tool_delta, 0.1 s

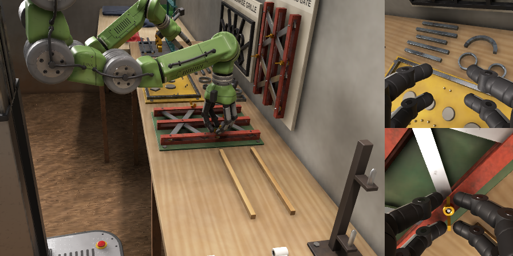R 105 542 1045, 0 100 -1, 83 0 -56, 10, tips 19 -13 146, 18 13 147, -18 12 147, -18 -11 147. L -23 406 1513, 47 64 60, 56 31 -77, 36, tips 18 26 147, 18 -26 147, -18 -26 147, -18 26 146. Base. Camera 1447, 2 46 89, 100 -5 0

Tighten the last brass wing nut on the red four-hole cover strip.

R500500500500500501492t500504500i500495500m500495500r500506499 L500500500500500500501i500500500m500500500r500499500 B500500500
